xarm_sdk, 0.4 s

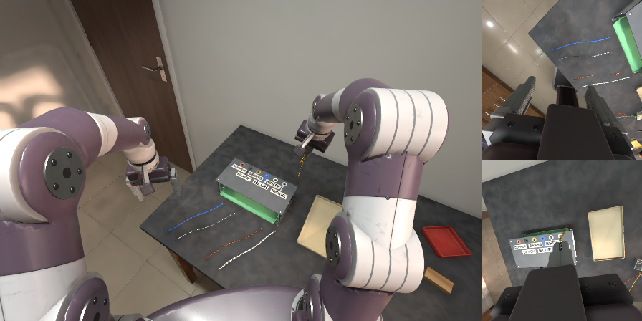R 503 -309 1114, 29 -8 -95, -64 -76 -13, 3. L 420 161 1101, 0 0 -100, 0 -100 0, 94. Base. Camera 21 -13 1635, 67 -11 -74, -16 -99 0
right.set_servo_cartesian([503.0, -308.7, 1113.8, -172.1, -15.9, -42.2])
right.set_gripper_position(28)
left.set_servo_cartesian([419.8, 161.4, 1100.7, 180.0, 0.1, 0.0])
left.set_gripper_position(850)
base.move(0.0, 0.0, 0.0)

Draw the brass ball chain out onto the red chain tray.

right.set_servo_cartesian([450.2, -399.2, 1112.8, -176.4, -16.7, -41.8])
right.set_gripper_position(0)
